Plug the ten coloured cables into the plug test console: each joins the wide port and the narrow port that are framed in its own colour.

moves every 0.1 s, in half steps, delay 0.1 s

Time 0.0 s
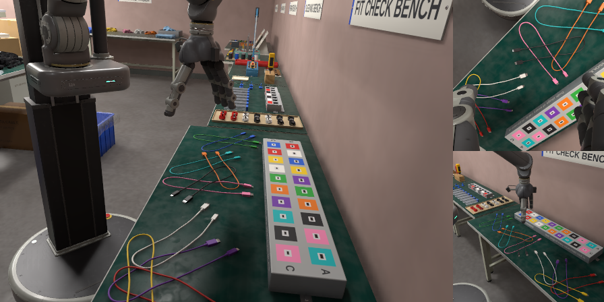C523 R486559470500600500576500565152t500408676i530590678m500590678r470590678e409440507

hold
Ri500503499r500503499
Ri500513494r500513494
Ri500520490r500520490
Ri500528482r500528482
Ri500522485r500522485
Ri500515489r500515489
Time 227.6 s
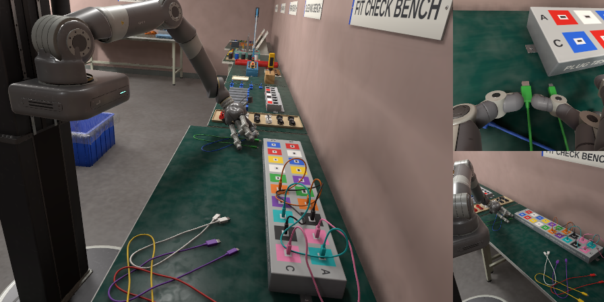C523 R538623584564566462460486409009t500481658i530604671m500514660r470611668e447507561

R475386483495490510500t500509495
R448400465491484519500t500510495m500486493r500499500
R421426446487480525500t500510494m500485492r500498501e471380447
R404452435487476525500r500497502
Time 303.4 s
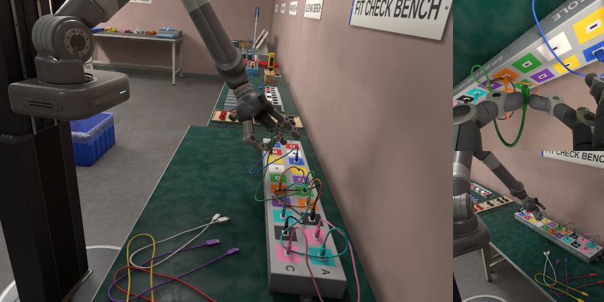C523 R543599486550579465569488571006t500481660i530592677m500510660r470592677e452472539

R523554483t500518489m500476484r500502499
R512528491t500519488m500473480
Rr500501499
Rt500518489m500475483
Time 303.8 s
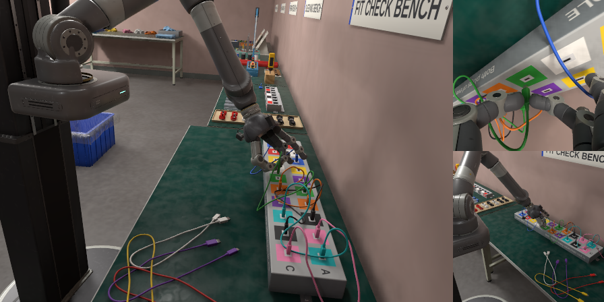C523 R547609483549580465569488571006t500482660i530594677m500511661r470593677e459478538

Rt500515491i500497501m500480488r500498501
Rt500512493i500496501m500487493r500497502
Rt500513492i500498500r500498501
R498496498t500512492i500501499m500489495r500501500
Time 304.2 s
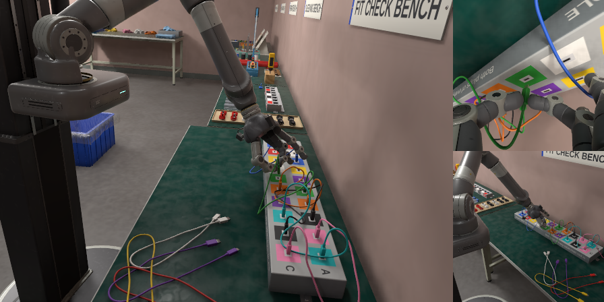C523 R547609483550579465569488571005t500481661i530592677m500509660r470592677e459477537

R492476496t500511493i500503499m500491496r500502499
R482452495m500490495
R457434486t500510494m500490495
R435428479i500501500r500501499
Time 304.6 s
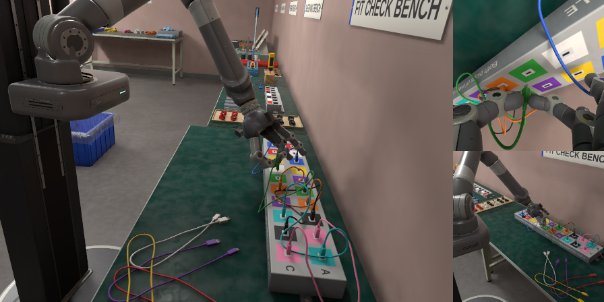C523 R545604482550579465569488571005t500481661i530593677m500510661r470593677e456472536

R419428478504500504500m500490495
R413434483509498512500t500511493m500489494
R426452498517496525500m500488493r500501500
R447472513526494537500t500512493m500487493e477434397
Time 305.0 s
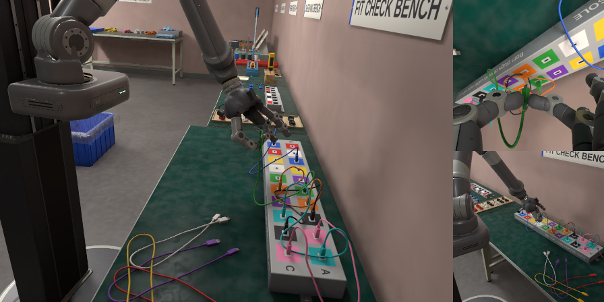C523 R528588479547582469569488572005t500481661i530594676m500510661r470594676e442453527

R455490520530492542500t500513492m500486492e497460408
R452508535537488548500t500514491m500485491e522484425
R446522541541488550500e545504440
R444536545543488550500e561522449
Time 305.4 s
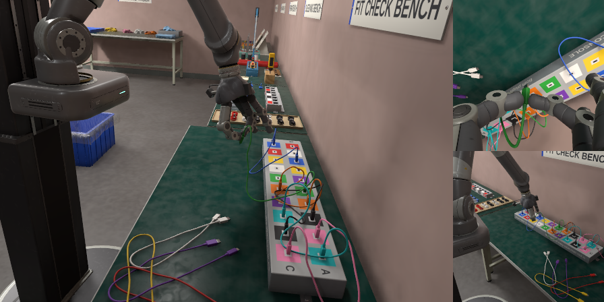C523 R514587485517598495566493575005t500481661i530594677m500510661r470595676e443443505

R440546545543488548500e576538454
R438552545542490546500e584550457
R438558545542490544500e590564459
R436564543542490544500e594578457
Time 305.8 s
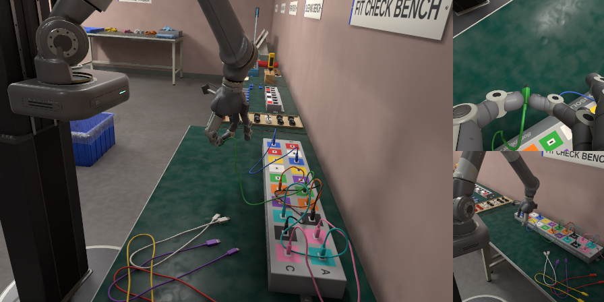C523 R501595494485597521563492578005t500481661i530594677m500510661r470595676e455450498

R434566544542492542500e594590455
R432570542542492540500e591602443
R436574539540492538500e585614439
R442574535536494536500
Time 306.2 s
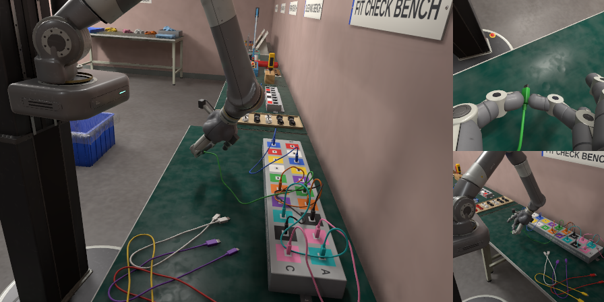C523 R486609504455577546560488579005t500481661i530594677m500510661r470595676e474468489

R451570529528496529500
R469564518515498513500t500512492m500487492
R484546507506500504500t500511493m500488493r500499500
R494522502t500512493m500487493
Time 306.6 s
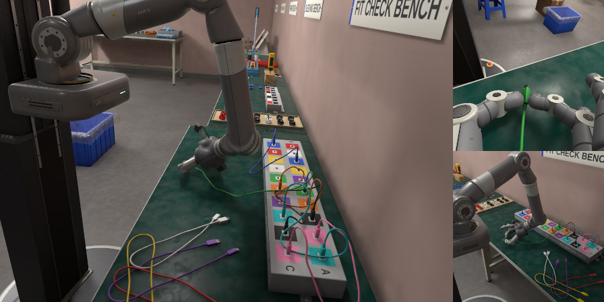C523 R476624511439555557559484579005t500481661i530594677m500510661r470595676e487492480

Rt500513492m500486492r500498501
Rm500485491
hold
Rt500508496m500491496r500499500
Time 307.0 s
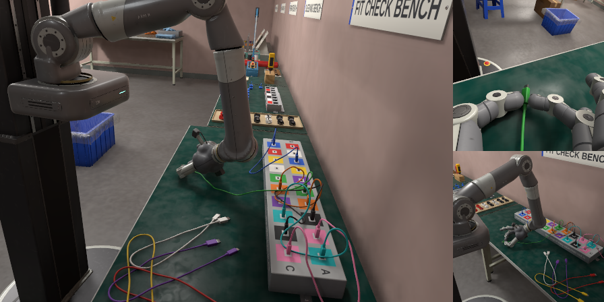C523 R475626511440555559559481578005t500481661i530594677m500510661r470596675e488494478

Rt500501500m500499500r500500499
Rt500499500m500501500r500500499
Rt500497500m500503500r500500501
Rt500495500m500505500r500499501
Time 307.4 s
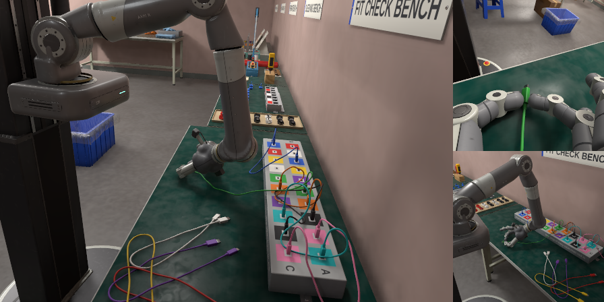C523 R475626511440555559559481578006t500481661i530594677m500510661r470596674e488494478

Rt500493499i500507497m500509500r500503499
Rt500495498i500517491m500510500r500519489
Rt500498497i500517491m500508499r500518490
Rt500501498i500516490r500526482
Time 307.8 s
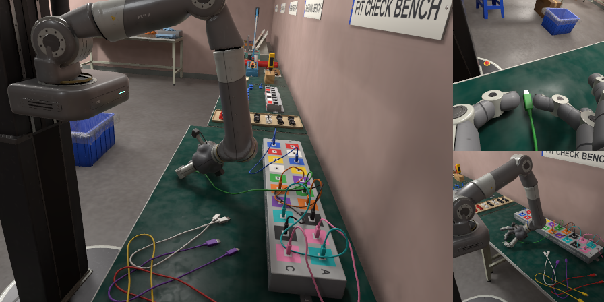C523 R475626511440555559559481578019t500475661i530601674m500518661r470600673e488494478

Ri500512491r500516488
Rt500501499r500509493
Ri500508494
Ri500506494
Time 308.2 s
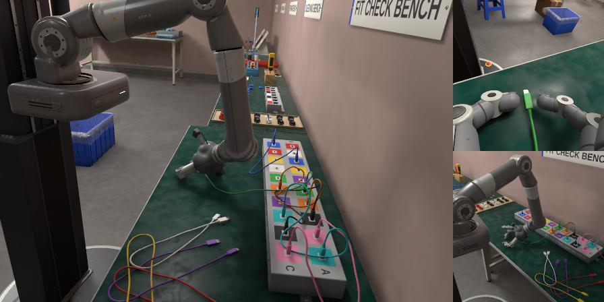C523 R475627511439555558559483579023t500476658i530618663m500522660r470625656e488495479

Rm500499500
R502498498i500502498
R506492496498502500500i500503497
R508488496496502502500i500503497
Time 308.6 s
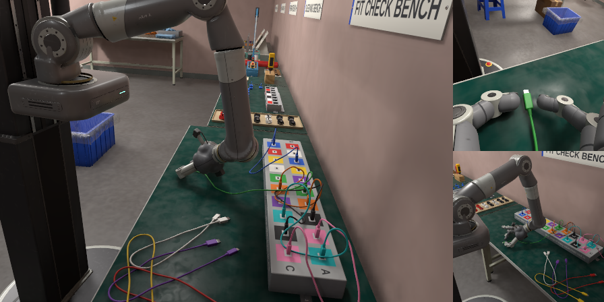C523 R475627511439555558559483579022t500476658i530620661m500522660r470625657e488495479

R508486496496500502500i500505496
R508490496
R504494498498500500500i500505496
Ri500504496
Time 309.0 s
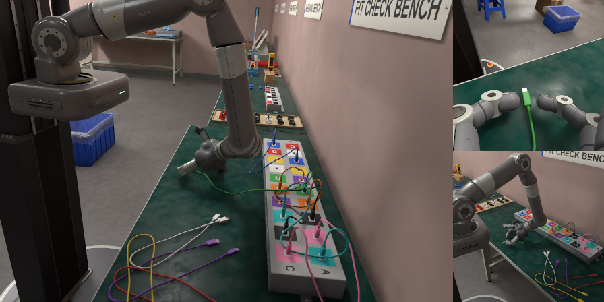C523 R477624510439556557560486579022t500476658i530621660m500521660r470625657e487492480

R500500500i500502498
hold
R500506500502498500500
R500516506504496498500e506518506
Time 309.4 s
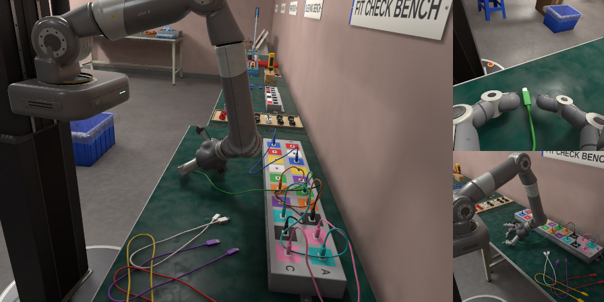C523 R477624510439556556560486579022t500476658i530624657m500521660r470625657e487492480

R502522508504496498500
R502518504
R500512500
hold
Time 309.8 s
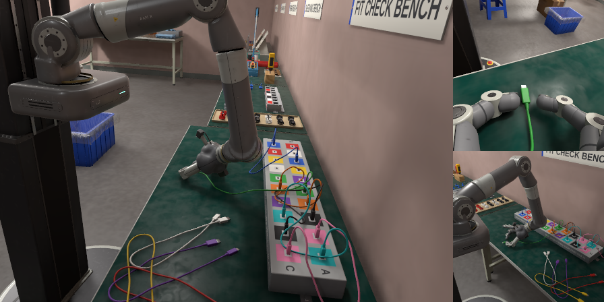C523 R477628511438555556558484580022t500476658i530625657m500521660r470625657e488496481

hold
Rt500505500m500495500
hold
Rm500495500
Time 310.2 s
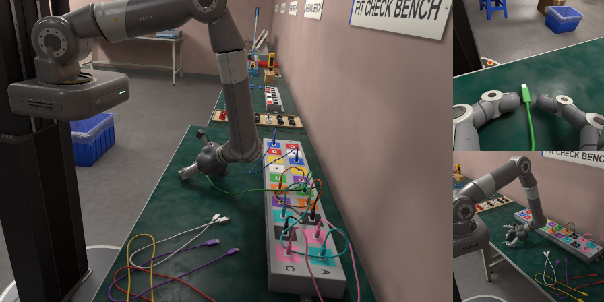C523 R477628511438555556559485580020t500477658i530625657m500521660r470625657e488496481

Rt500504500m500495500
Rt500504500m500495500
Rt500504500m500495500
Rt500504500m500495500
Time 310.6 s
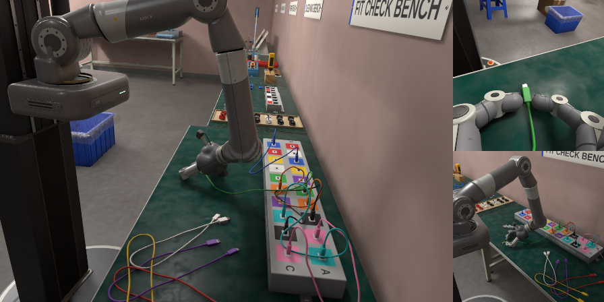C523 R477628511438556556559485580009t500481658i530625657m500513660r470625657e488496481

Rt500505500m500495500
Rt500505500m500495500
Rt500501498i500499501m500498498
Rt500503497i500495504m500495496r500497502
